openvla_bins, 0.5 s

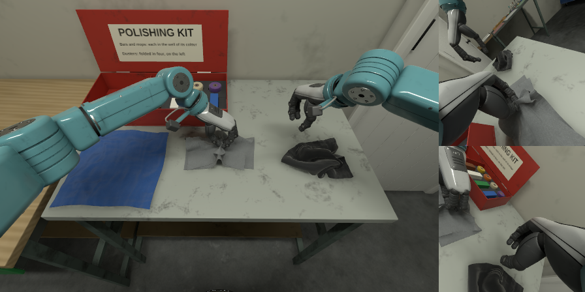R 208 -66 564, 0 62 78, -25 -76 60, 27, tips 15 26 124, 21 68 126, 4 68 125. L 3 -8 622, 0 62 78, -100 0 0, 1, tips 15 -43 122, 21 -57 124, 4 -60 124. Base. Head 0 52. Camera 1353, 0 -62 -78

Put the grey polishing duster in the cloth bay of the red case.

128 128 128 128 128 128 71 128 128 128 128 128 128 128 128 128 128 126 125 128 128 128 0 128 128 128 128 128 128 128 128 128 128 128 128 128 128
